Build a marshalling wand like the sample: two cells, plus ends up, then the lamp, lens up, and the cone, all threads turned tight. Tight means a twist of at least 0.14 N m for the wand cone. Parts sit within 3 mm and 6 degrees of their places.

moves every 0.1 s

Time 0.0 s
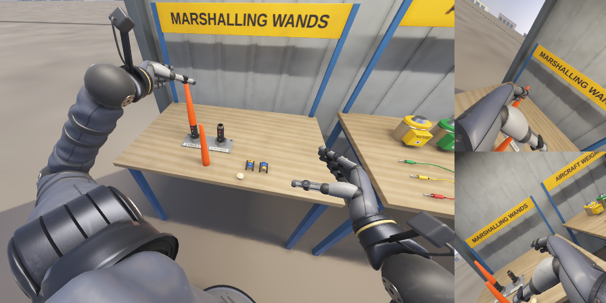C544 R550569312436524573571480568096t515488623i521606624m504606625r487607622l472604602e587626213 L468540373569535564568503426096t515512623i521394624m504394625r487393622l472396602e398583314 E537544

hold
R500498500 L500498500
R500493500e500493500 L500493500e500493500
R500486500e500485499 L500486500e500486499
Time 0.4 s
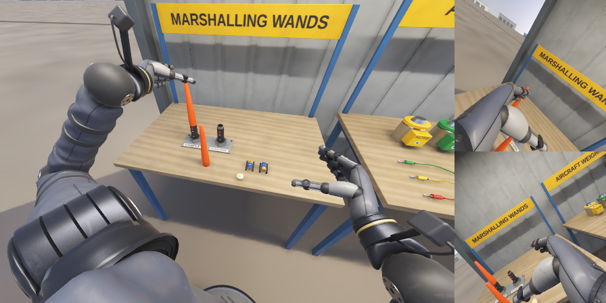C544 R550569312436524573571481568096t515488623i521606624m504606625r487607622l472604602e587626214 L468540373569534564568503426096t515512623i521394624m504394625r487393622l472396602e398584314 E537544

R500479499e500480500 L500479499e500480500
R500475499e501478504 L500475499e500475502
R500475500e501478504 L500475500e500475502
R500477500e501478502 L500477500e500477501
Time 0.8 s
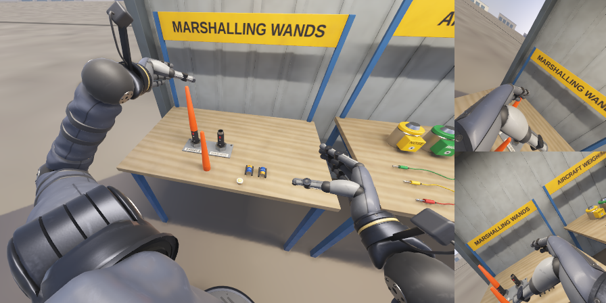C544 R550568312436524573571480568096t515488623i521606624m504606625r487607622l472604602e587626215 L468538373569535564568503426096t515512623i521394624m504394625r487393622l472396602e398583315 E537544

R500479500e500479500 L500479500e500479500
R500479500e500479499 L500479500e500480500
R500479500e500479500 L500479499e500479500
R500480499e500480499 L500479499e500480500
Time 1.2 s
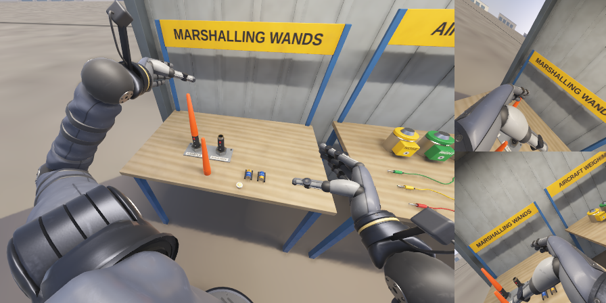C544 R550568312436524573571480568096t515488623i521606624m504606625r487607622l472604602e588626215 L468538373569535564568503426096t515512623i521394624m504394625r487393622l472396602e398583315 E537544

R500480500e499480499 L501480500e500480500
R501480500e499479499 L501480500e500480500
R501479500e500479500 L500479500e500479500
R500482499e500480498 L500481500e500482499
